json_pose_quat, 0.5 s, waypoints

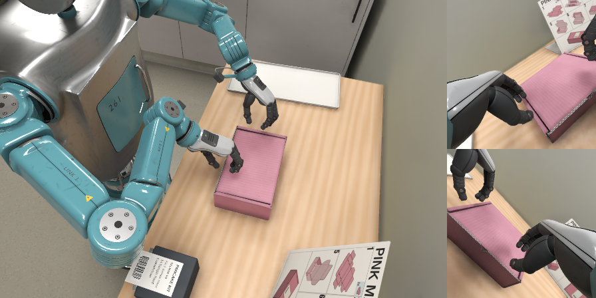R 431 -59 132, 17 0 -99, 98 10 16, 28, tips 15 26 124, 21 68 125, 4 69 125. L 476 124 113, -1 -29 -96, -99 14 -4, 31, tips 15 -24 124, 21 -70 125, 4 -70 125. Base. Camera 569 -504 848, -17 56 -81, 96 29 0
{"right": {"position": [0.431, -0.059, 0.132], "rotation": [0.062, 0.668, 0.740, 0.056], "gripper": 0.028, "thumb": [0.015, 0.026, 0.124], "index": [0.021, 0.068, 0.125], "middle": [0.004, 0.069, 0.125]}, "left": {"position": [0.476, 0.124, 0.113], "rotation": [0.097, 0.648, -0.748, 0.108], "gripper": 0.031, "thumb": [0.015, -0.024, 0.124], "index": [0.021, -0.070, 0.125], "middle": [0.004, -0.070, 0.125]}, "base": [0.000, 0.000, 0.000]}

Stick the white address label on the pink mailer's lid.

{"right": {"position": [0.423, -0.113, 0.106], "rotation": [0.185, 0.659, 0.706, 0.182], "gripper": 0.021, "thumb": [0.016, 0.027, 0.124], "index": [0.021, 0.066, 0.125], "middle": [0.004, 0.067, 0.126]}, "left": {"position": [0.497, 0.122, 0.127], "rotation": [0.055, 0.501, -0.861, 0.069], "gripper": 0.030, "middle": [0.004, -0.069, 0.125]}}
